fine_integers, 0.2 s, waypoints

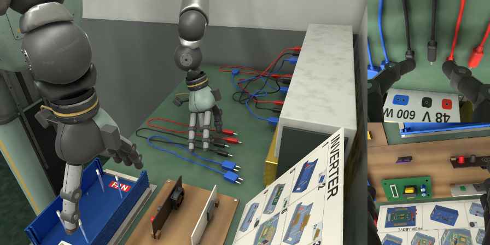R 474 -282 215, 0 0 -100, 0 100 0, 126, tips 0 -75 145, 23 74 147, 0 74 147, -23 74 147. L 522 126 49, 34 -8 -94, 6 100 -6, 31, tips 0 25 145, 23 -102 129, 0 -23 147, -23 -102 129. Base. Camera 759 -521 567, -38 73 -57, 91 42 -7
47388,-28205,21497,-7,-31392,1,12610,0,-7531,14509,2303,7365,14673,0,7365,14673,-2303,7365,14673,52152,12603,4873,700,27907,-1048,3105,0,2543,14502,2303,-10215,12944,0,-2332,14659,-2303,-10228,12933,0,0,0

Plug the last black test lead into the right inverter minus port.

47427,-28174,21493,-2,-31397,9,12610,0,-7528,14510,2303,7360,14675,0,7360,14675,-2303,7360,14675,52232,12666,2988,702,27899,-1060,2208,0,2143,14402,2303,-10168,12967,0,-1732,14459,-2303,-10211,12970,13,-3,-1
